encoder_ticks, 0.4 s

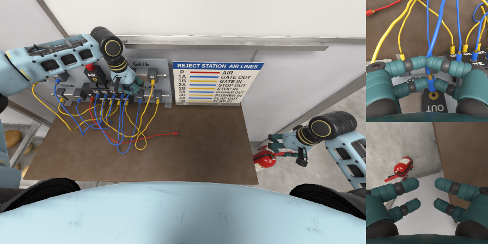R joints -38 51 26 131 55 -96 -55, 288 -386 131, 0 0 -100, 29 96 0, 20, tips 19 -18 109, 19 18 109, -19 18 109, -19 -18 109. L joints 89 49 -98 94 88 -81 -52, 507 232 210, 1 0 -100, 13 99 0, 0, tips 19 5 107, 19 -6 109, -19 -5 108, -19 17 105. Torso joints 833. Base. Head 1 62. Camera 117 1 674, 47 1 -88, 2 -100 0
1613,2627,2339,3538,2677,959,1418,20,19,-18,109,19,18,109,-19,18,109,-19,-18,109,3063,2610,938,3123,3051,1125,1454,0,19,5,107,19,-6,109,-19,-5,108,-19,17,105,833,0,0,2048,2062,2751

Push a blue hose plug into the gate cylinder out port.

1616,2629,2337,3536,2678,959,1419,20,19,-18,109,19,18,109,-19,18,109,-19,-18,109,3059,2587,942,3078,3052,1126,1423,0,19,-6,98,19,11,92,-19,10,93,-19,3,95,833,0,0,2048,2062,2751
